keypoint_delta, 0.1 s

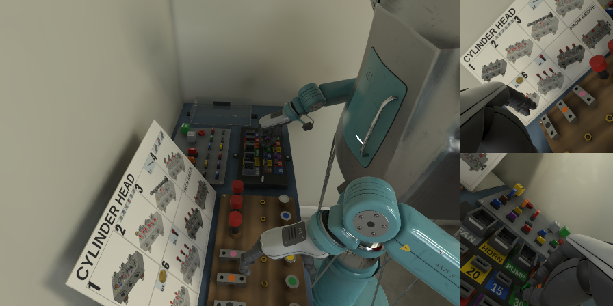R 123 609 777, -10 99 2, -98 -11 18, 0, tips 15 40 124, 16 54 125, 6 45 63. L 90 500 266, 3 100 0, 100 -3 -8, 96, tips 15 12 123, 21 -106 124, 4 -106 125. Base. Camera 647, 0 64 77, 100 0 0

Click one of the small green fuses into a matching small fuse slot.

R501506500501500500501500501t506536479i508464477m500500501 L500500500
